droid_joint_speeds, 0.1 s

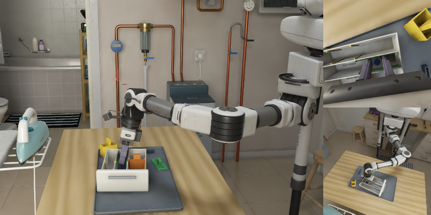R joints -39 93 89 95 98 84 130, 822 -77 43, 23 0 -97, -10 -99 -2, 29. Torso joints 573. Camera 850 1208 604, -12 -95 -28, -99 12 1

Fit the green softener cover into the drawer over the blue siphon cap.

[-0.09, 0.17, -0.18, 0.21, -0.12, 0.13, -0.25, 0.59, 0.000]
